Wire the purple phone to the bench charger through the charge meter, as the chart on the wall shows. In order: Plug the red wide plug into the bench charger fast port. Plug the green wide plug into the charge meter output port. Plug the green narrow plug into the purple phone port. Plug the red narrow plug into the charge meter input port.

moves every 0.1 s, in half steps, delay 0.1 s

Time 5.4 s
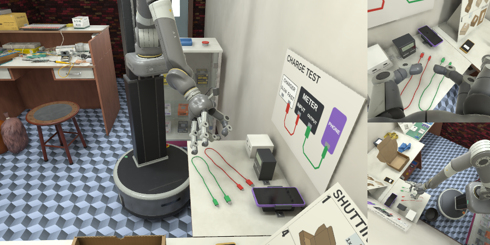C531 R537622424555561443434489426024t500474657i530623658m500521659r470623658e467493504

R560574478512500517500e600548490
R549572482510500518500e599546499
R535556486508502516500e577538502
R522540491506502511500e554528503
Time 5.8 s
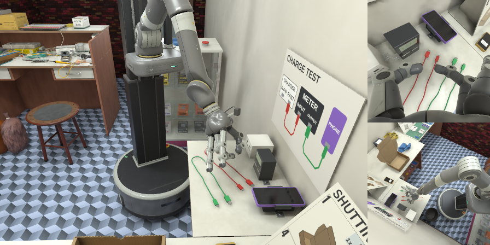C531 R549639420547572449436488424025t500474658i530625657m500523660r470625657e486504500

R509520495
hold
hold
R500498500501500502500
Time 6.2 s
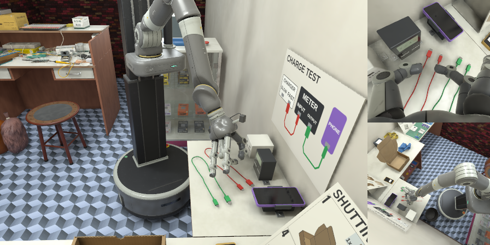C531 R551643420544574450436487425025t500474658i530625657m500523660r470625657e493508500

hold
R499500498
R499502498
R507512489
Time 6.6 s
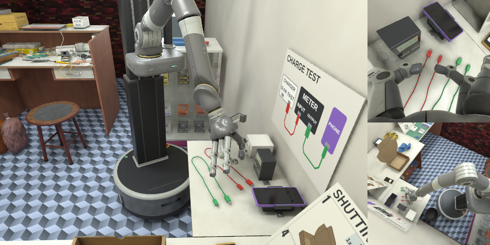C531 R551643419543575450436487425025t500474658i530625657m500523660r470625657e493508500

R518526479e527530493
R526536470e539544491
R529542467
R522538470
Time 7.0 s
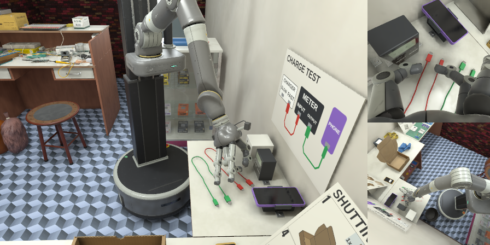C531 R556649414543575450436487424025t500474658i530625657m500523660r470625657e497514498

R516530478
R512522485
R508520493
R504518494
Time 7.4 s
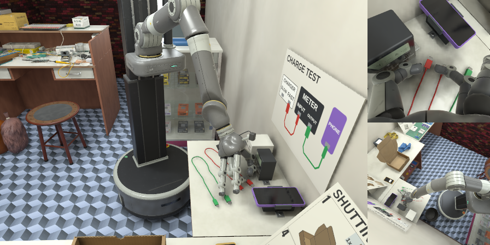C531 R559655410543575450436487424025t500474658i530625657m500523660r470625657e500522494

R503518497
hold
R500506500
hold
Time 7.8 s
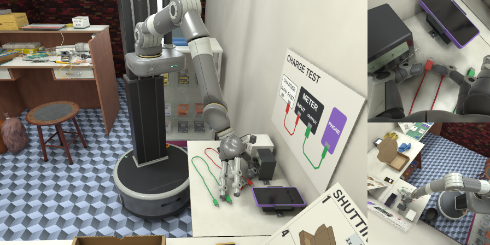C531 R560658409544575450436487425024t500475657i530625657m500523660r470625656e501525494

Rt500499502
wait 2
Rt500504501m500495500
hold
Rt500504501m500495500
Rt500503501m500495500
Rt500503501m500495500
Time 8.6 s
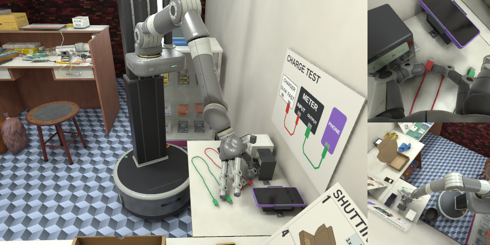C531 R560658409544575450436487424016t500479657i530625657m500518660r470625656e501525494

Rm500495500
Rt500499500m500499499
Rt500504497i500496503m500491495r500496504
Rt500510494i500493506m500482489r500493506
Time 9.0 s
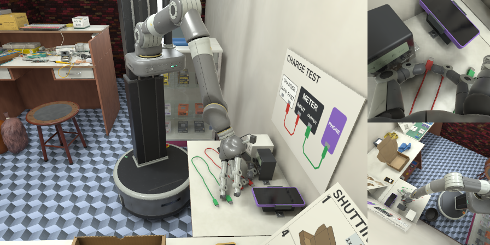C531 R560657409544575450436487425012t500480658i530625657m500516661r470625656e501525494

Rt500514492i500493506m500478486r500493506
Ri500492506r500492506
Rt500515492i500492506m500478487r500492506
Ri500492506r500492506
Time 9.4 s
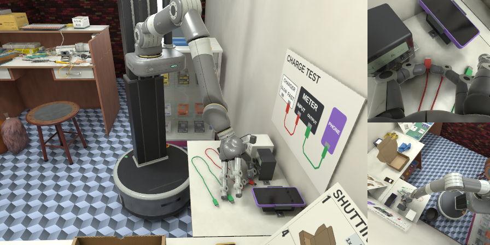C531 R560658409543575450436487425009t500481657i530617663m500513659r470619661e501525494

Ri500492505r500492506
Ri500492505r500492506
Ri500492505
R500506500502500499500t500515491i500492505r500492506
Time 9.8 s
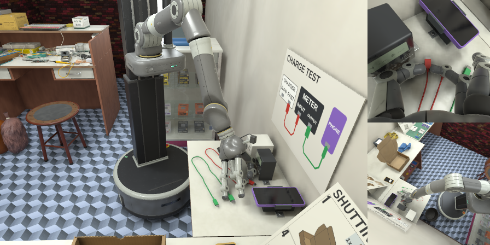C531 R560657409543575449436486425008t500481658i530607670m500513660r470616664e502525494

Ri500493504
hold
hold
Ri500498501r500492506
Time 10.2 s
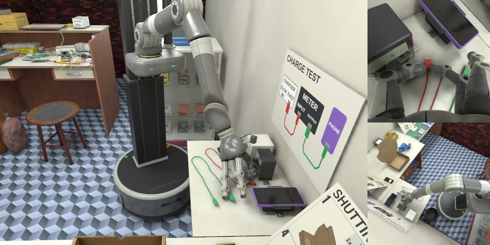C531 R559657409542575449436485425008t500481658i530599675m500513660r470615665e503525495

R501498502
R501484502
R499472509501496497500
R496466518501492497500
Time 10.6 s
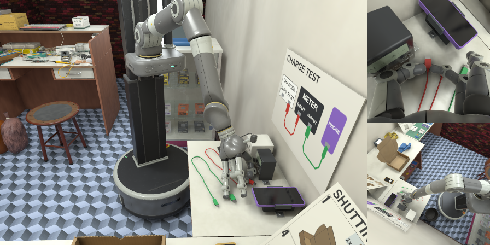C531 R560656409542575449436486425008t500481658i530597676m500513660r470610669e502524495

R492472534504484499500t500512493i500498500m500482489
R490476554506476500500t500509495m500487492e418466476
R487480568508470499500t500511494i500498501m500484491
R487480574508468499500t500512493m500482489
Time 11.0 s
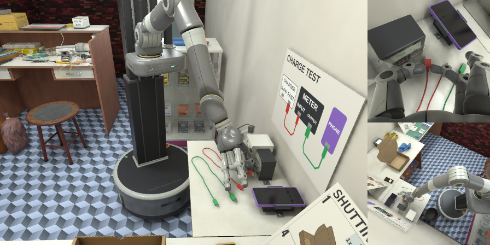C531 R558650417548576456444487418008t500481658i530595676m500513660r470607671e492516493

R490484571508468499500t500514491m500479486
R493492561506472500500t500515491i500499500m500478486
R492496551506476500500t500516490m500476485
R494500551506478500500
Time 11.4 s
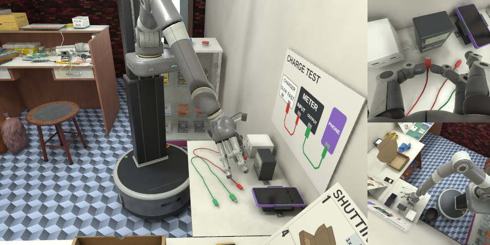C531 R556647432555578471464491407008t500481658i530594677m500513660r470607671e472513489

R491498549506478498500e358570459
R492498553506476498500e355590462
R499500547506480498500
R509502539506484498500
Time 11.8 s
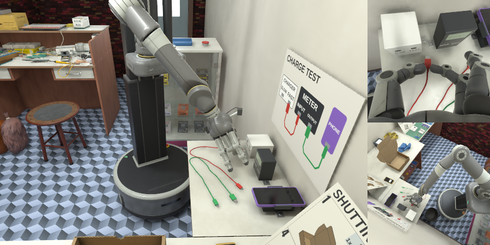C531 R554646443559579483480494402008t500482658i530594677m500513661r470607671e447524482

R518506530504488499500
R520508515502494499500t500514492m500479487
R515506506t500511494i500497501m500485491r500499501
R509504503t500508496m500488494
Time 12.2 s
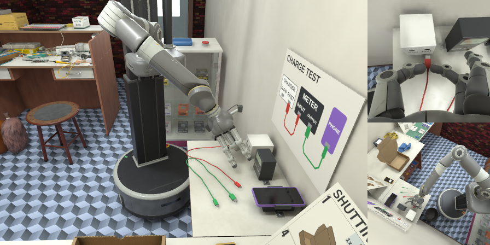C531 R557647449561579490488496401008t500482658i530594677m500513661r470607671e440532479

R504500501502500499500i500499500
Ri500501500r500501499
R499500498
Ri500502499m500488493r500503498
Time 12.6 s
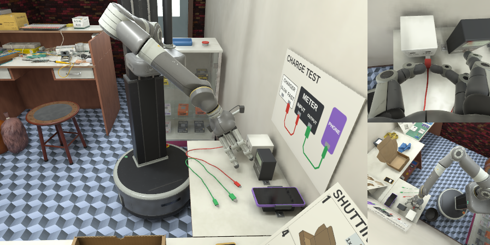C531 R559647449561579491488497401008t500482658i530592677m500513661r470605672e441534479

hold
hold
R504502501498502501500
R509502501496506501500
R513500500t500509495m500487493
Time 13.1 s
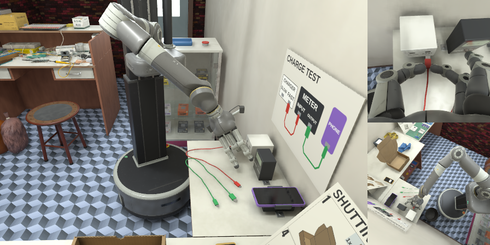C531 R559647449561579490488497401008t500482658i530594676m500513661r470604673e442532479

R513498500497504499500
R509500497t500508495m500488493
R513498500
hold
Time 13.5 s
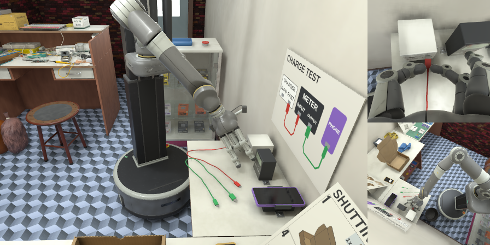C531 R562647449561578487484495401008t500482658i530594676m500513661r470604673e452525481

R506498500t500509495m500485492
Rt500511494m500483490
Rt500512493m500481488
Rt500514492m500479487
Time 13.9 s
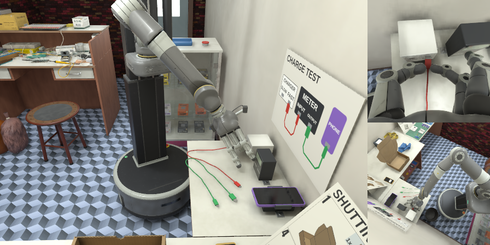C531 R562647449561578486484495401008t500482658i530594676m500513661r470604673e452525481

Rt500515491m500477485
Rt500516490m500476484
R510498499
R515498499
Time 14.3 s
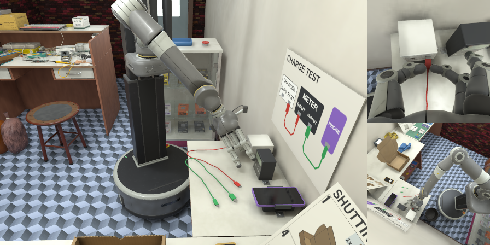C531 R562647449560579487484495401008t500482658i530594676m500513661r470604673e453525481

R517498501
hold
hold
hold
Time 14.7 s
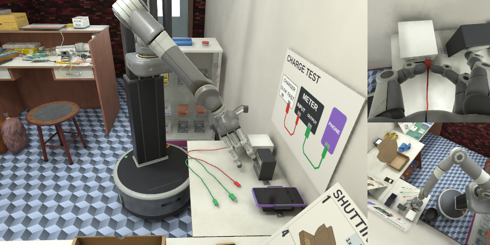C531 R563647449560579486484495401008t500482658i530594676m500513661r470604673e453525481

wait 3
R506500498500500500500
R500500500t500512493m500481488
Rt500504498m500493497r500501499
Rt500499500m500501500r500501500
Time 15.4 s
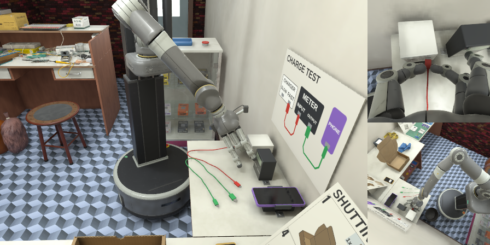C531 R563647449560579487484495401008t500482658i530594676m500513661r470605673e453525481

R500500500t500498500m500502500r500501500
Rt500496500m500504500
Rt500497500
Rt500499500i500513493m500503500r500509494
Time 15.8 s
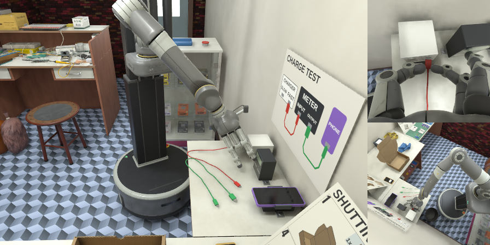C531 R563647449560579487484495401010t500481658i530594676m500514661r470605672e453525481

Rt500501500i500517491r500512492
R498502501i500521488m500501499r500516488
R492508503i500514491m500500499
R484512503i500512491r500509493
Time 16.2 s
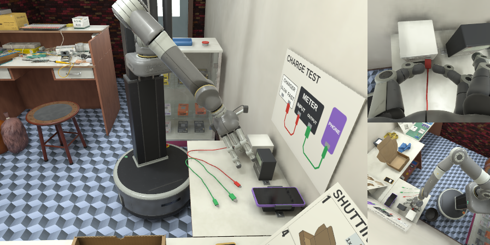C531 R562648449560579486484495401015t500480658i530610668m500518661r470614666e453525481

R488508502i500509493
Rr500504496
R499502503
Ri500501499
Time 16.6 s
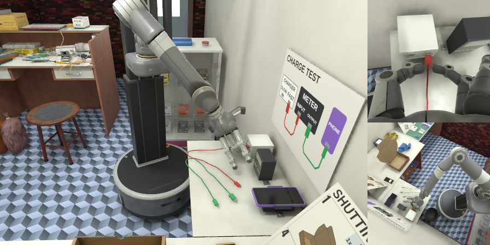C531 R560649449560579486484495401014t500480658i530624658m500518660r470623659e454524481

hold
Rt500504500m500496500
Rt500505500m500495500
Rt500505500m500495500
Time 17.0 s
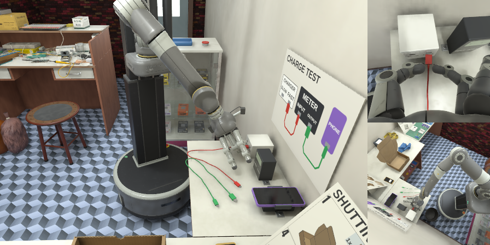C531 R560649450560579486484495401013t500481658i530625657m500517660r470624657e454523481

Rt500504500m500495500
Rt500504497i500497503m500491495r500497502
Rt500509493i500493506m500482488r500493506
R502500499t500514489i500493506m500476482r500492506
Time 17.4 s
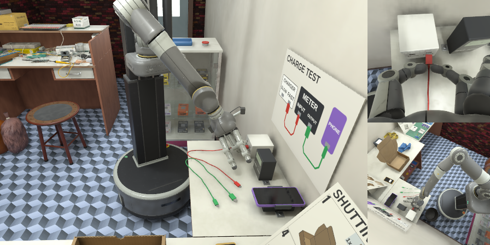C531 R560649450560579487484495401008t500483659i530625657m500515662r470624657e454523481

R505498496i500492506m500476483r500492506
R511498494t500516490i500492506m500475483r500492506
R516498492i500492506r500492505
R521496493i500492505r500492505
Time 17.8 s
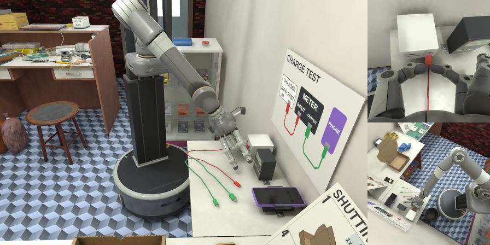C531 R560650449560579487485495401008t500483658i530615665m500514661r470614665e453525481

R523496492i500492505r500492505
R525496494i500492505r500493504
R525498492i500492505m500475484r500493504
Ri500494503r500493504
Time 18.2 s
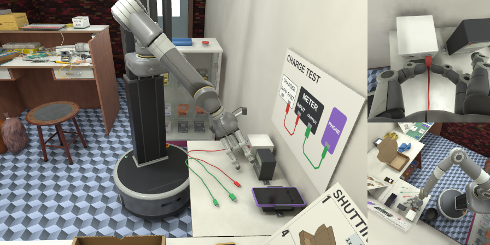C531 R562649449560579487485495401008t500483658i530605671m500514660r470605671e453526480

R515498495
Rr500494503
Ri500497501
hold
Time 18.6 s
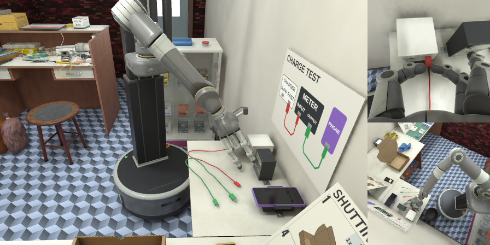C531 R562649449560579487485495401008t500483658i530599675m500514661r470597675e453527480

Ri500496501
R506500498
R496500499500500500500
R496502499
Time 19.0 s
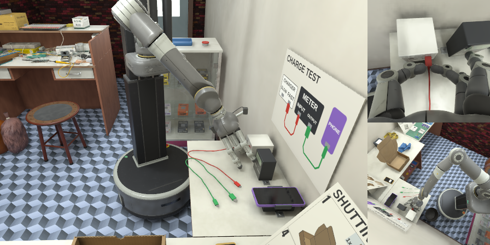C531 R562649449561578487485495401008t500483658i530594676m500514661r470595676e453526480

hold
hold
R497500499
hold
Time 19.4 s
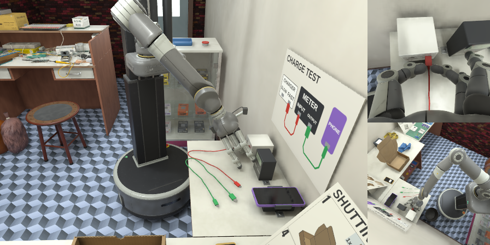C531 R562649449560579487485495401008t500483658i530594676m500514661r470595676e452527480

hold
hold
R499500498
Rt500512493m500481488
Rt500504498m500493497
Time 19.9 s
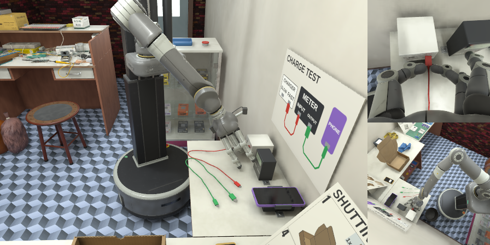C531 R562649449560579487485495401008t500483659i530594676m500514661r470595676e452527480

Rt500499500m500501500
hold
hold
hold
Ri500502499r500502499
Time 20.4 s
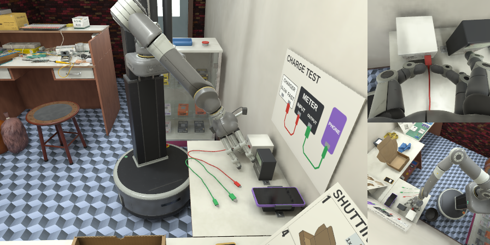C531 R561649449560579487485495401009t500482659i530594676m500515661r470595676e452527480

R498498501t500495500m500505500
R487482500t500492500i500516492m500508499r500514492
R478466497500502500500t500494499i500520489m500506499r500517491
R476470491498508501500t500497499r500521487
R482488489501514502500i500514490r500516489
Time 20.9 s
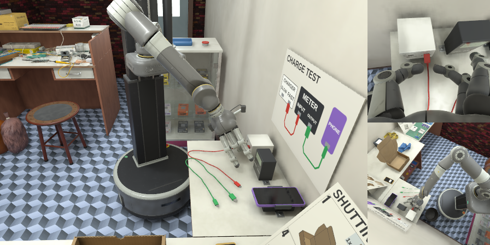C531 R559645448560579486484495401021t500476658i530608669m500521660r470606670e447525481

R487494487501514502500i500511492r500511491
R483492480500518500500t500501500i500508493r500506495
R480488471498526501500i500504496
R485490467496530501500i500502498r500502498
